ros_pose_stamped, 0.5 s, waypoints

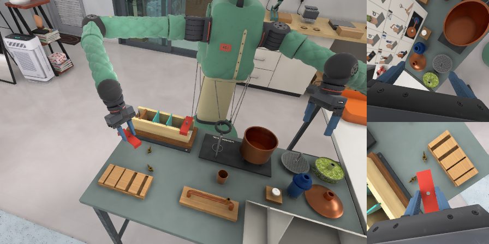R 758 -466 883, 19 28 -94, 82 -57 0, 35. L 756 247 1043, 34 -2 -94, -94 -11 -34, 110. Base. Camera 1319 -223 1525, -73 -2 -69, -8 99 6
right_pose: {position: {x: 0.7580, y: -0.4657, z: 0.8833}, orientation: {x: -0.873, y: -0.456, z: -0.152, w: 0.079}}
right_gripper: {position: 0.0350}
left_pose: {position: {x: 0.7558, y: 0.2474, z: 1.0434}, orientation: {x: -0.732, y: 0.659, z: -0.134, w: 0.109}}
left_gripper: {position: 0.1100}
base: {forward: 0.0000, left: 0.0000, turn_left: 0.000}

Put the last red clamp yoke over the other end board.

right_pose: {position: {x: 0.6718, y: -0.4656, z: 0.9134}, orientation: {x: -0.966, y: -0.192, z: -0.170, w: 0.033}}
right_gripper: {position: 0.0004}
left_pose: {position: {x: 0.7563, y: 0.2472, z: 1.0430}, orientation: {x: -0.732, y: 0.659, z: -0.134, w: 0.108}}
